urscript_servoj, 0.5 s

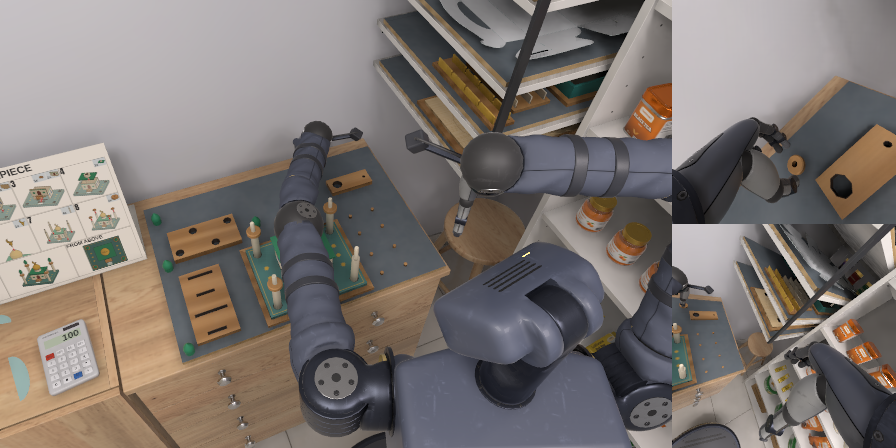R joints 156 11 -94 100 -59 105 -68, 330 0 444, 0 0 -100, 87 -50 0, 96, tips 15 -12 123, 21 106 124, 4 106 125, -13 107 122, -28 104 102. L joints 88 14 -112 26 93 -47 29, 798 253 55, -3 0 -100, -98 -19 3, 42, tips 15 -18 124, 24 -75 125, 7 -76 125, -10 -40 66, -22 -39 60. Torso joints 643. Base. Camera -198 250 1077, 61 -4 -79, -3 -100 2
servoj([2.7289, 0.1965, -1.6360, 1.7488, -1.0222, 1.8320, -1.1936]) # right
rq_move(0) # right
set_thumb([0.015, -0.012, 0.123]) # right
set_index([0.021, 0.106, 0.124]) # right
set_middle([0.004, 0.106, 0.125]) # right
set_ring([-0.013, 0.107, 0.122]) # right
set_little([-0.028, 0.104, 0.102]) # right
servoj([1.5422, 0.2366, -1.9601, 0.4468, 1.6228, -0.8182, 0.5145]) # left
rq_move(143) # left
set_thumb([0.015, -0.018, 0.124]) # left
set_index([0.024, -0.075, 0.125]) # left
set_middle([0.007, -0.076, 0.125]) # left
set_ring([-0.010, -0.040, 0.066]) # left
set_little([-0.022, -0.039, 0.060]) # left
set_torso([0.643])
set_base([0.000, 0.000, 0.0000])

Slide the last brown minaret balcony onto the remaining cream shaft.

servoj([2.7283, 0.1973, -1.6362, 1.7491, -1.0225, 1.8317, -1.1938]) # right
servoj([1.5034, 0.2224, -1.9512, 0.4131, 1.6116, -0.7852, 0.5180]) # left
set_middle([0.007, -0.075, 0.125]) # left
set_little([-0.021, -0.039, 0.060]) # left
set_base([0.000, 0.000, 0.0002])
